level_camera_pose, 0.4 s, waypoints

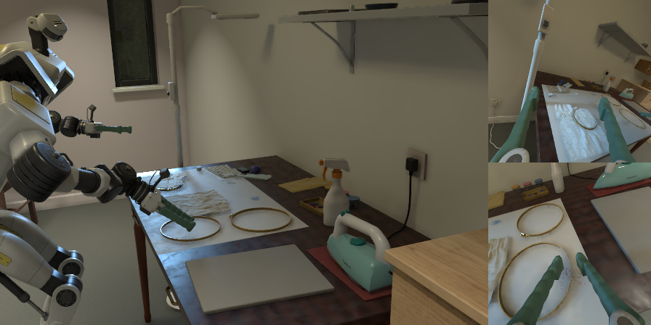R -188 577 1407, 75 64 15, 19 0 -98, 28. L -549 428 2160, 99 7 -9, -7 -21 -98, 124. Camera 1379, -1 27 96, 100 3 0
R453644602575564515519500402028 L363607790599507491493479402124

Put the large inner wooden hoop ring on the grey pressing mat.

R454656602575564514519500402028
